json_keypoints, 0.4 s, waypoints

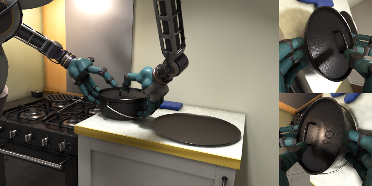R 704 -480 113, 66 49 -57, -8 -71 -70, 117, tips 0 -68 232, 37 71 234, 0 77 234, -37 72 234. L 787 -325 117, -2 -82 -57, -54 -47 70, 116, tips 0 68 232, 37 -71 234, 0 -76 234, -37 -72 234. Camera -545 -596 432, 97 8 -23, 9 -100 4
{"right": {"points": [625.1, -538.8, 181.5, 709.1, -431.3, 160.3, 698.6, -528.9, 65.0], "thumb": [0.0, -68.0, 231.9], "index": [36.8, 71.3, 234.4], "middle": [0.0, 77.1, 233.9], "ring": [-36.8, 72.3, 234.1]}, "left": {"points": [788.6, -226.4, 184.5, 749.6, -357.2, 164.0, 823.9, -293.5, 69.1], "thumb": [0.0, 68.1, 232.0], "index": [36.8, -71.0, 234.2], "middle": [0.0, -76.4, 233.7], "ring": [-36.8, -71.9, 234.0]}}

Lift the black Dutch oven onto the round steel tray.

{"right": {"points": [635.6, -525.1, 175.1, 716.1, -419.6, 156.8, 712.7, -499.4, 68.6], "thumb": [0.0, -68.8, 232.0], "index": [36.9, 60.1, 234.6], "middle": [0.0, 48.0, 234.2], "ring": [-36.9, 58.0, 234.3]}, "left": {"points": [781.4, -242.4, 179.1, 741.5, -369.0, 160.9, 805.4, -320.6, 73.0], "thumb": [0.0, 69.1, 232.0], "index": [36.9, -59.2, 235.1], "middle": [0.0, -48.9, 234.0], "ring": [-36.9, -58.0, 235.2]}}
